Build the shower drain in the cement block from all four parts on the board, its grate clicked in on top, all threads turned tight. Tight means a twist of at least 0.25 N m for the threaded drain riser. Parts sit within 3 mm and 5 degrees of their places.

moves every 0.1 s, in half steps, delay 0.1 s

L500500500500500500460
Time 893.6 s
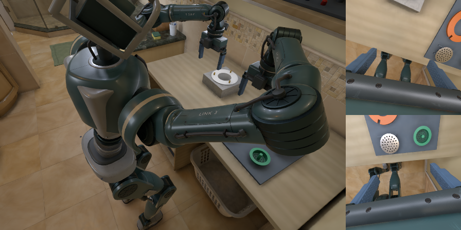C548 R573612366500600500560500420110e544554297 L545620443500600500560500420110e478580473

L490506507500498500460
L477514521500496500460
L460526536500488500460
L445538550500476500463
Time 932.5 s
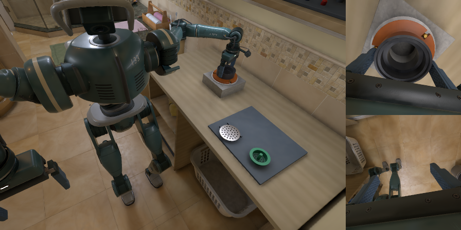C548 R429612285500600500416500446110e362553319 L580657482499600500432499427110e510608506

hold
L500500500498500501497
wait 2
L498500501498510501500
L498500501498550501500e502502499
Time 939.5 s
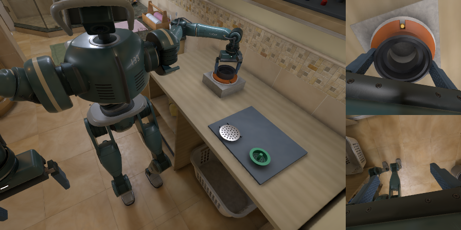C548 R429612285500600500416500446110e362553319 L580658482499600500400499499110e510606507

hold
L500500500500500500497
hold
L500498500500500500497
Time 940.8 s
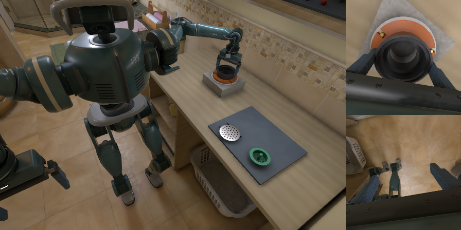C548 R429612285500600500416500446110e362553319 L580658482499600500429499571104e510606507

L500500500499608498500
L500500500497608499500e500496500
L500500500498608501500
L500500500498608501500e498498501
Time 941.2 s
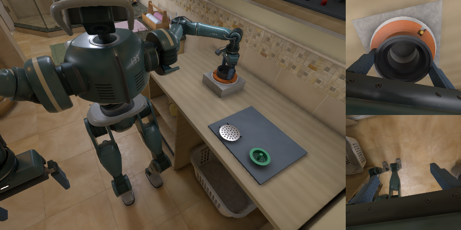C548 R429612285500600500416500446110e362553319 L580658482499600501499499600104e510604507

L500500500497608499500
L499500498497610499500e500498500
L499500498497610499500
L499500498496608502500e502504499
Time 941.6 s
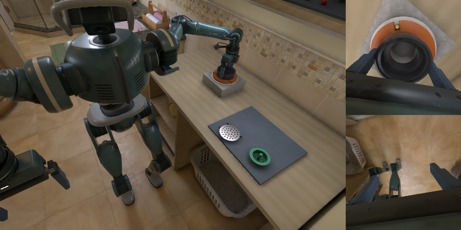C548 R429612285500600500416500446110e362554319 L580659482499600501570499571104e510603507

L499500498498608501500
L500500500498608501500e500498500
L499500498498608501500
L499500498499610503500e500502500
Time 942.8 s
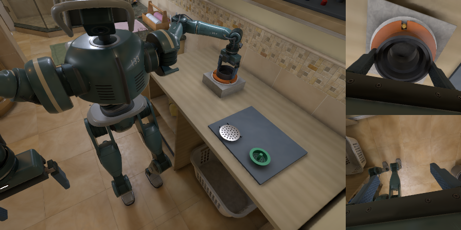C548 R429611285501600500416500446110e362554319 L580659482499600500553501415105e510602507

hold
L500500500500506500510
hold
hold
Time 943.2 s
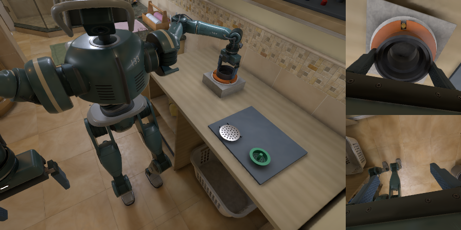C548 R429612285500600500416500446110e362554319 L580659482499600500552501415109e510602507

hold
hold
hold
L500474500
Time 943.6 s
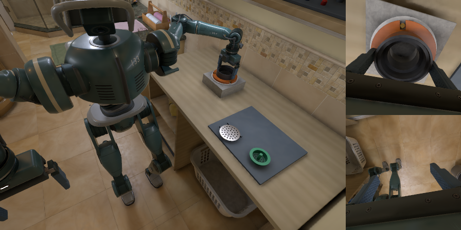C548 R429612285500600500416500446110e362554319 L580659482499600500551501414110e510602507

L499450494e500490500
L502442465e519490497
L508452431e539494493
L513472406501496502500
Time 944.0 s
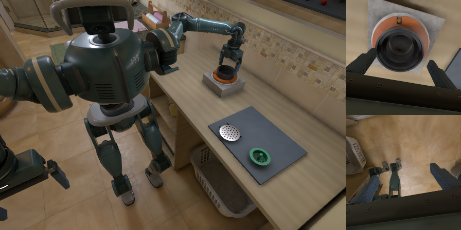C548 R429612285500600500416500446110e362553319 L581649477500600500551500414110e511600507

L514490394500494500500
L514502390500494500500
L513504388500496500500e575502471
L514506387500496500500e578506465
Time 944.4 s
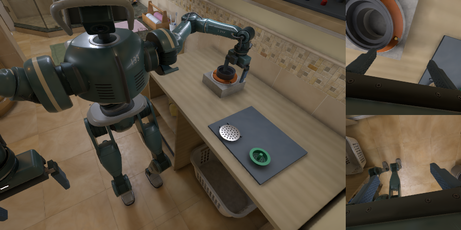C548 R429612285500600500416500446110e362553319 L583647455499600501554501416110e524598503

L514508387499494498500e579504457
L514512390500494500500e580500450
L514514390498494501500e580500441
L514516390498494501500e577500436
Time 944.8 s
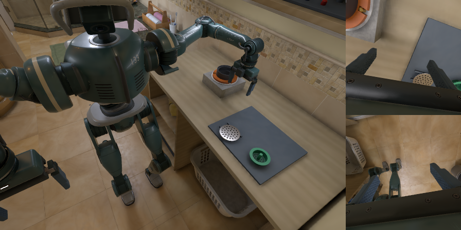C548 R429612285500600500416500446110e362553319 L586649432499600501557501418110e541599494

L514516390499494498500e572502430
L514518390499496498500
L514518390499496498500
L514518390500494500500
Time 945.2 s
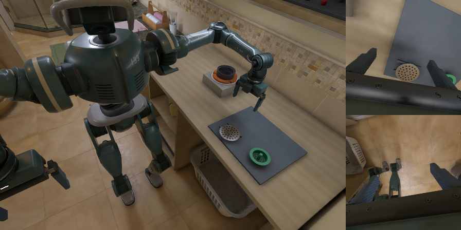C548 R429612285500600500416500446110e362553319 L589653409499600501560501420110e556599479

L515518389500494500500
L514518390497494499500
L514518390497496499500
L514516392499496498500e532504400
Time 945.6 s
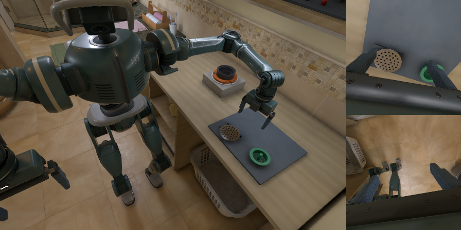C548 R429612285500600500416500446110e362553319 L591657386499600500563500423110e567601459

L514516392499496498500
L514516392499494498500
L513518397
L509514417
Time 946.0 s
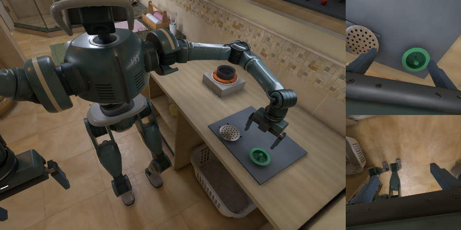C548 R429612285500600500416500446110e362553319 L594661363500600500566500425110e573602438

L507510443
L503504471
hold
hold
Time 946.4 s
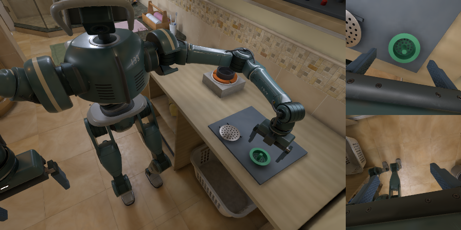C548 R429612285500600500416500446110e362553319 L595663353500600500566500425110e573604424

hold
L503514501500498500460
L504528500500498500460
L504536500500500500460
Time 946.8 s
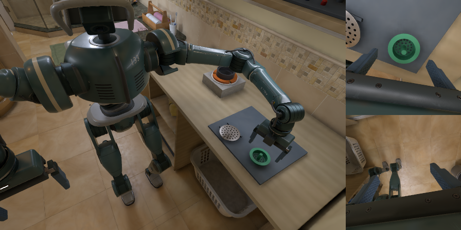C548 R429612285500600500416500446110e362553319 L595664353500600500567500426101e573604424

L503534501500502500460
L500532500500500500460
L500526500500500500460
L500516500500500500466
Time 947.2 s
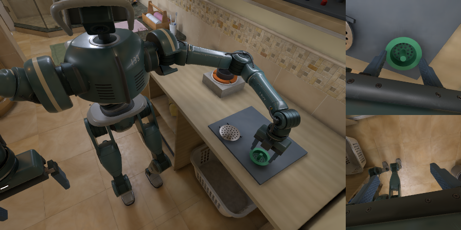C548 R429612285500600500416500446110e362553319 L596671353500600500567500425065e572607423

hold
hold
hold
L500498500500500500474
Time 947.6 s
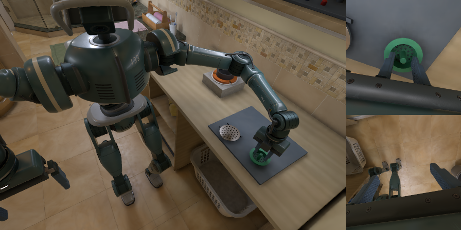C548 R429612285500600500416500446110e362553319 L596673353500600500566500425036e572607423

hold
hold
hold
hold
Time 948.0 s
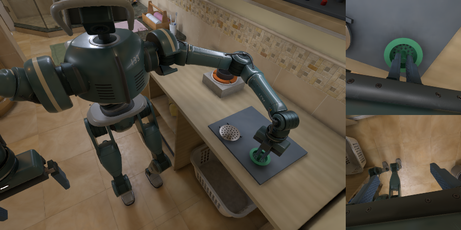C548 R429612285500600500416500446110e362553319 L596672353500600500566500425012e572607423

hold
L500500500500500500497
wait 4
L500480500
L500456504
L498430519
L495420538
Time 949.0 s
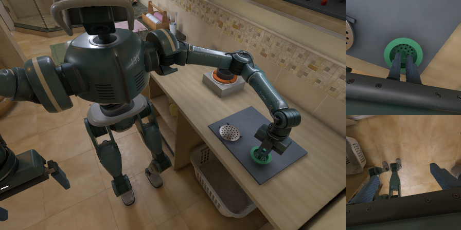C548 R429612285500600500416500446110e362553319 L596668353500600500566500425012e572606424

L491428565500498500500
L488444587
L488462600
L487474603501498502500
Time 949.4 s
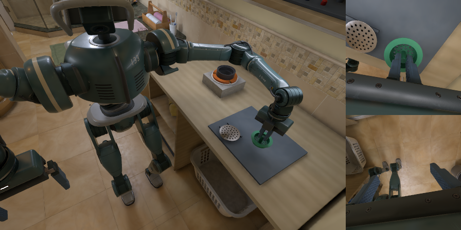C548 R429612285500600500416500446110e362553319 L594654365500600500567500426012e573601437

L486482606501496502500
L486484606
L486486608500496500500
L487488607
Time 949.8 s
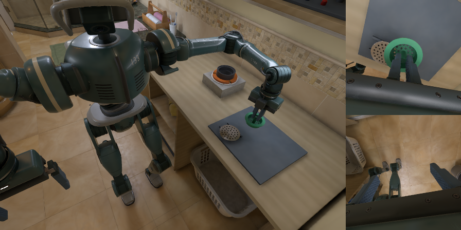C548 R429612285500600500416500446110e362553319 L592649387500600500568500427012e568600458

L487488607
L486486606501498502500
Re502500499 L485486607501496502500e439504578
L487486607e434510574
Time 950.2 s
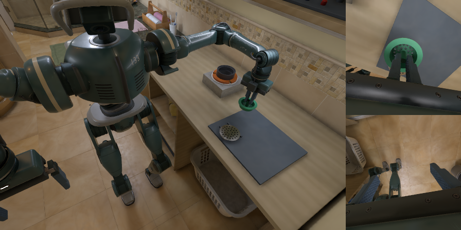C548 R429612285500600500416500446110e362553319 L589646409500600499570499428012e557599477

L487488607500498500500e431510567
L486488606503496501500e428506561
L486490606e429502554
L486492606500498500500
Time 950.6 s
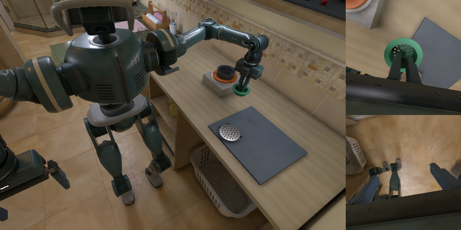C548 R429612285500600500416500446110e362553319 L586643432500600500572500430012e543600492

Re498500501 L486494608500498500500e420486545
L486494608500496500500e422482537
L487494607e430488529
L488496605500498500500e434502525
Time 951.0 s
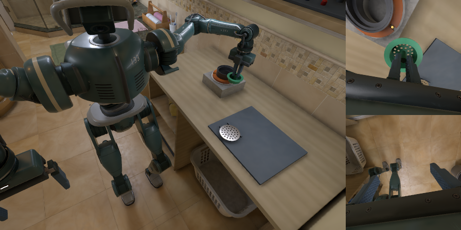C548 R429612285501600500416500446110e362553319 L583642454500600500573500432012e527598502

L487498603500498500500e442506518
L487500594
L490500573
L495500547
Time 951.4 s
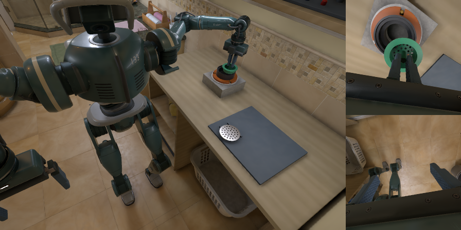C548 R429612285500600500416500446110e362553319 L581641476500600499574499433012e514599506

L499500525
hold
hold
hold
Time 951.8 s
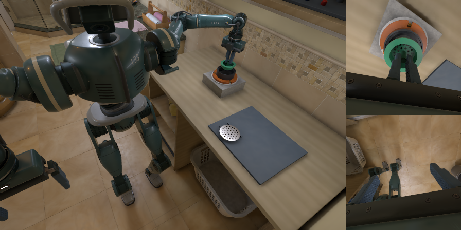C548 R429612285500600500416500446110e362553319 L580641482500600499574500433012e510599507

L499522498503500501500
L499542498
L499548498
L500542500502500499500e500514500
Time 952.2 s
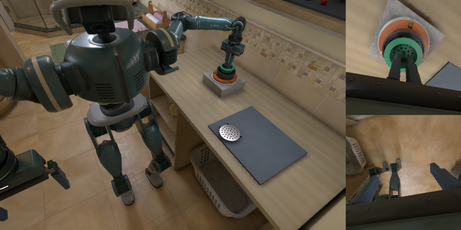C548 R429612285500600500416500446110e362553319 L580647482499600501574501432012e510599507

L500538500e497516499
L500534500
L502528499
L500528500
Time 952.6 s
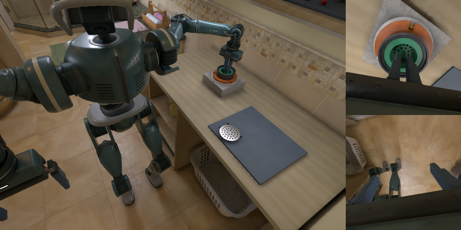C548 R429611285500600500416500446110e362553319 L580655482500600502574501432012e510602507

L499516498
hold
hold
hold
L500500500500500500510
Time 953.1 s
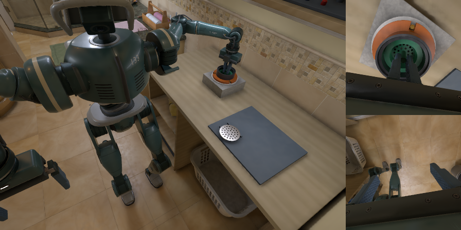C548 R429612285500600500416500446110e362553319 L580657482500600501574501432012e510602507

hold
hold
hold
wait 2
L500474500500500500540
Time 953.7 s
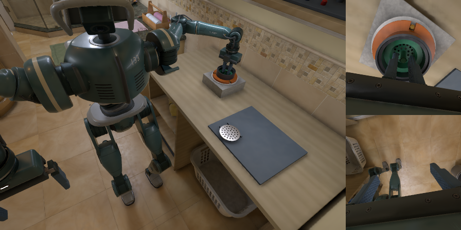C548 R429612285500600500416500446110e362553319 L580657482500600501574501432022e510602507

L500448491500500500540e506490499
L497444459500500500540e517488498
L494458422500500500540e530492494
L490478397498500501540e542496490
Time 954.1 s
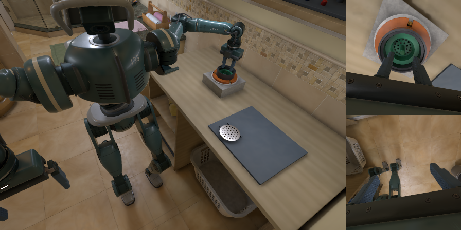C548 R429612285500600500416500446110e362553319 L580649479500600501574501433044e511601507

L490494388498500501540e552496487
L489506386500500500540e561498483
L489510386500500500539e567498477
L489516386e572500470
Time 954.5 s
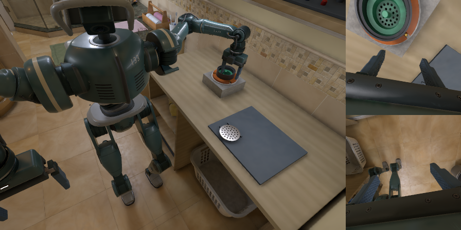C548 R429612285500600500416500446110e362553319 L578647456500600501574501433080e521600504

L489520386e578500465
L490528388e581500457
L491532390e581498448
L490536393e583500442
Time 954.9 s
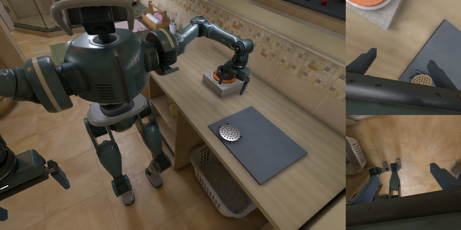C548 R429612285500600500416500446110e362553319 L576651433500600501574501432110e537600496

L492538392
L492538392
L490538393
L490538393497500499500
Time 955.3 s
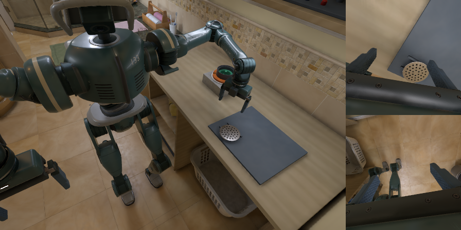C548 R429612285500600500416500446110e362553319 L574659410500600501574501433110e554599482

L491536399
L493530416
L494520440
L498510470
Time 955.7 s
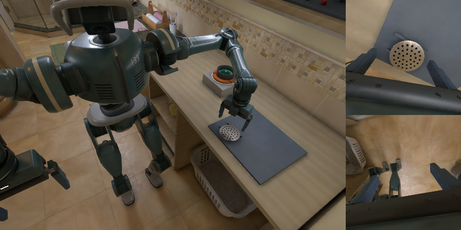C548 R429612285500600500416500446110e362553319 L572667389500600501574500432110e566601463

hold
hold
hold
L500500500
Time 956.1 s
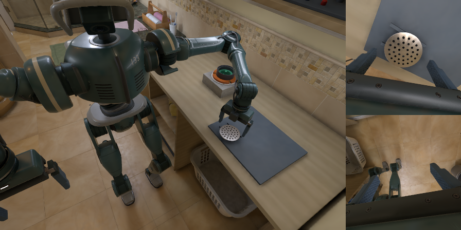C548 R429612285500600500416500446110e362553319 L571668386500600500574500433110e567602459

L500504500
L500520500
L500538500499500503500
L500544500
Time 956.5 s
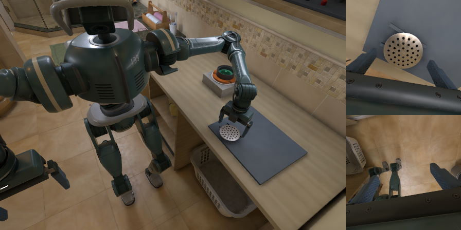C548 R429612285500600500416500446110e362553319 L571671386500600500574500432110e567602459

L500538500
L500522500
L500508500
hold
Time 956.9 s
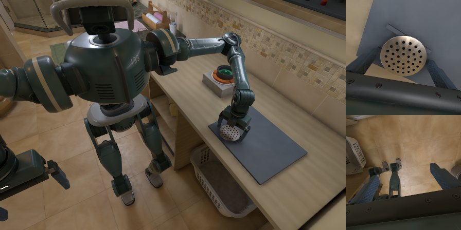C548 R429612285500600500416500446110e362553319 L571677386499600500574500433110e568603458

hold
L500500500500500500475
hold
hold
hold
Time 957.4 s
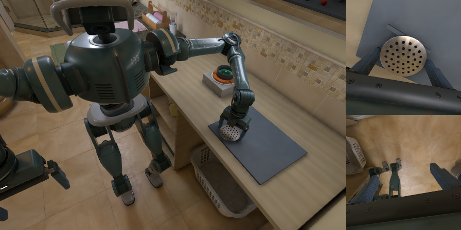C548 R429612285500600500416500446110e362553319 L571677386499600500574500432096e568603458

hold
hold
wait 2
L500478500
L500454504
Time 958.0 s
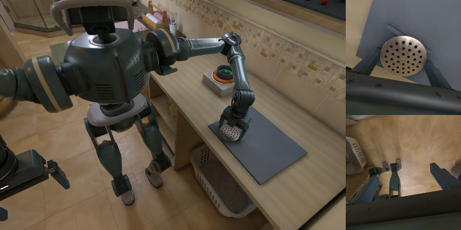C548 R429612285500600500416500446110e362553319 L571677386499600500574501433094e568603458

L501428520
L504416538
L506422564
L507438584
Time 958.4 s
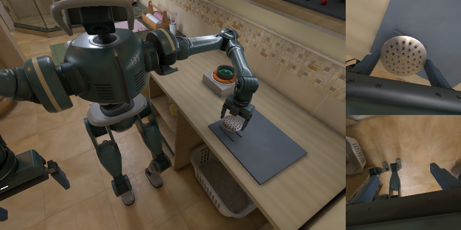C548 R429612285500600500416500446110e362553319 L572662391499600499574500433094e565601464

L507454597e443496587
L508466604e435502585
Re500502500 L509474605e428506579
L509478605e422506571
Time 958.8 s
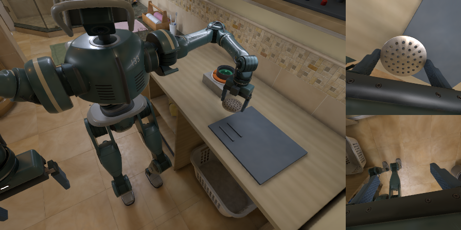C548 R429612285500600500416500446110e362554319 L574653411499600499574500433094e554600481

L510482607502498499500
L510482607
L510484607
L510484607500500500500e424506541
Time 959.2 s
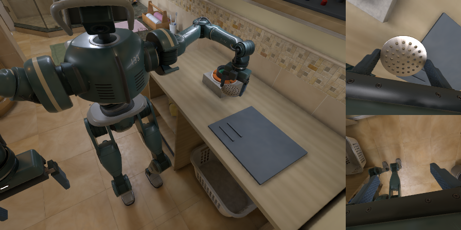C548 R429612285500600500416500446110e362553319 L576649434500600500574500433094e538600496

L510488607e428510534
L510490607e433506527
L511492609e438502523
L510494607e446502516
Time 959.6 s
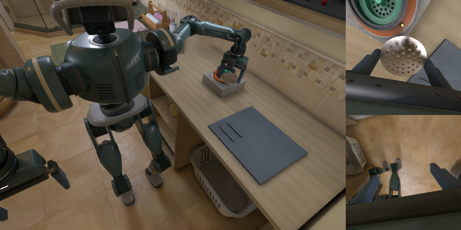C548 R429612285500600500416500446110e362553319 L578647456500600499574500433094e523602503

L508498604
L508498595
L507500575
L505498549
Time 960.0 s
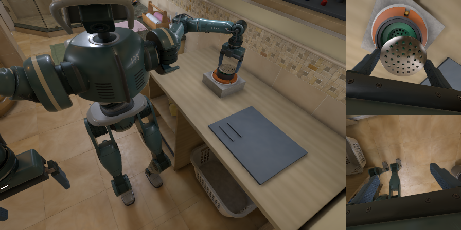C548 R429612285500600500416500446110e362553318 L580647477499600500574500433094e512602506

L502498526
L500498509
hold
hold
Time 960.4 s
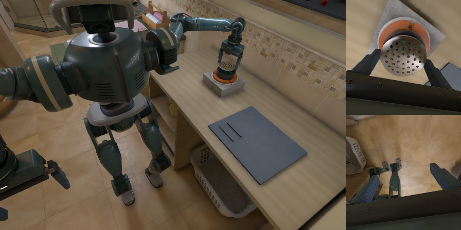C548 R429612285500600500416500446110e362553318 L580647482500600500574500433094e510601507

hold
L500512500
L502522499501500502500e500514500
L502524499e506512499
Re501504502 L501518497
